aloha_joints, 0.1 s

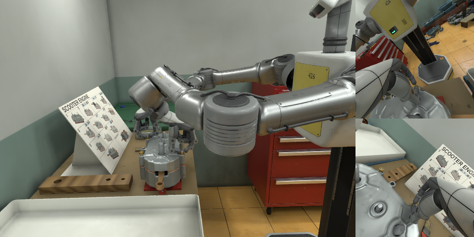R joints 70 46 -66 111 49 -76 67, 683 -73 894, -1 1 -100, 97 25 -1, 0, tips 18 39 122, 19 63 123, 7 48 72, -11 45 64. L joints 77 40 -61 94 123 -99 -88, 551 72 895, 0 0 -100, 95 32 0, 2, tips 17 -38 123, 19 -64 123, 7 -47 74, -10 -44 66. Torso joints 614. Base. Camera 546 822 1243, 2 -96 -30, -100 -1 -4
[1.350, 0.694, -1.058, 1.638, 2.149, -1.730, -1.534, 0.02, 0.017, -0.038, 0.123, 0.019, -0.064, 0.123, 0.007, -0.047, 0.074, -0.010, -0.044, 0.066, 1.221, 0.798, -1.155, 1.937, 0.848, -1.323, 1.167, 0.00, 0.018, 0.039, 0.122, 0.019, 0.063, 0.123, 0.007, 0.048, 0.072, -0.011, 0.045, 0.064, 0.614, 0.000, 0.000, 0.000]

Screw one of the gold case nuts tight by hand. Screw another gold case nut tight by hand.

[1.353, 0.689, -1.061, 1.634, 2.147, -1.733, -1.532, 0.05, 0.017, -0.035, 0.123, 0.019, -0.068, 0.123, 0.007, -0.047, 0.075, -0.010, -0.045, 0.066, 1.221, 0.770, -1.161, 1.945, 0.791, -1.420, 1.307, 0.01, 0.018, 0.038, 0.122, 0.019, 0.064, 0.123, 0.007, 0.048, 0.073, -0.011, 0.046, 0.064, 0.614, 0.000, 0.000, 0.000]
